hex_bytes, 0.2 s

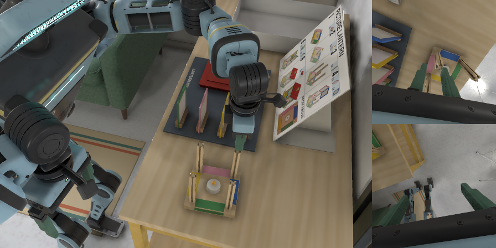R -215 612 340, 0 100 0, -39 0 -92, 110. L 140 735 593, 2 100 -1, -11 -1 -99, 30. Base. Camera 904, 0 75 66, 100 0 0

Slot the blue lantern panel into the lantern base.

80080080080080080000082872A7F480D7FE63DB96800800800
